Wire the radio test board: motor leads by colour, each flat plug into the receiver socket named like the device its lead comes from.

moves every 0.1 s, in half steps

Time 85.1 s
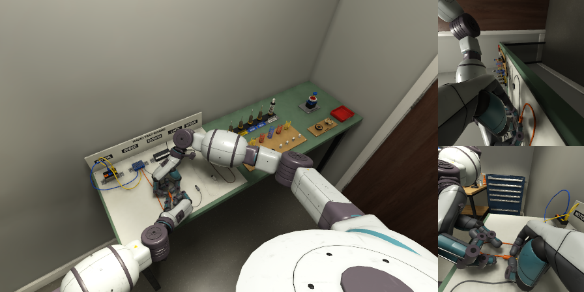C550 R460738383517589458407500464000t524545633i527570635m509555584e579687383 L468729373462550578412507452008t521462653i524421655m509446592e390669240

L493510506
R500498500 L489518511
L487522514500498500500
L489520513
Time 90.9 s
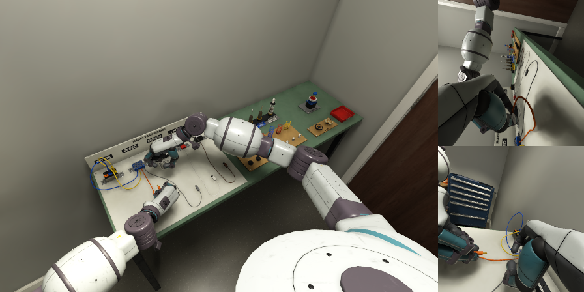C550 R449717404478595476403477496009t524537633i526579635m509554592e592683386 L454721378462563568426523437000t522454653i524429654m509444580e387663236

R472480533515526523500 L460474505492478471500
R470482533515526523500 L456474506494478471500
R468486534515526523500 L454476506494478471500
R463490533514528521500 L454478506494480471500
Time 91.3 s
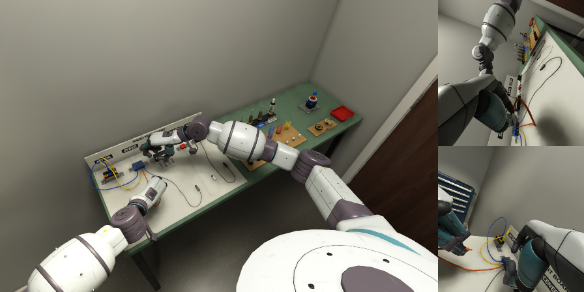C550 R442712412460591492409461511009t524537633i526579635m509554592e595686384 L445716378467575558444534424000t522454653i524429654m509444580e386660233

R459494534514528521500 L456478508494480471500
R456496535515526523500 L455482508494478471500
R454504535515526523500 L453482509492478471500
R450510536516526522500 L452484507492480471500e494476493
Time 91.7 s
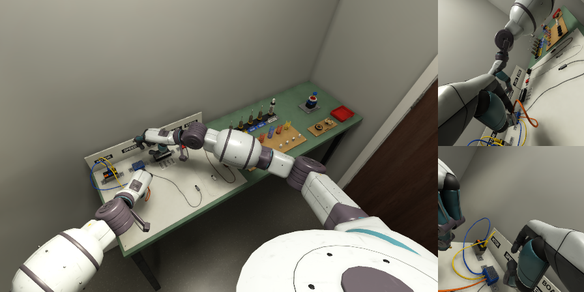C550 R432711420446584509420445523009t524537633i526579635m509554592e591693380 L436712380477584549465540415000t522454653i524429654m509444580e385658230

R449516535516526521500 L451484509495480472500
R453522532513524519500 L453486509494478471500
R461524525510518514500 L453488509494478471500
R472522518507514511500 L453488511494480471500
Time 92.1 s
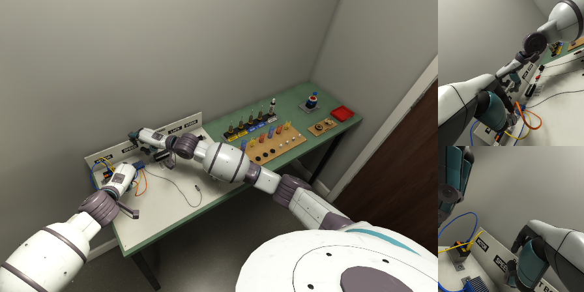C550 R422714428438574525432433530009t524537633i526579635m509554592e580708369 L426709381489590542488541409000t522454653i524429654m509444580e384654229

R484514511 L451490511492480471500
R495510504502504501500 L451492511492478471500
R498502501502502501500 L454492513495478472500
L454496513495478472500e498486509
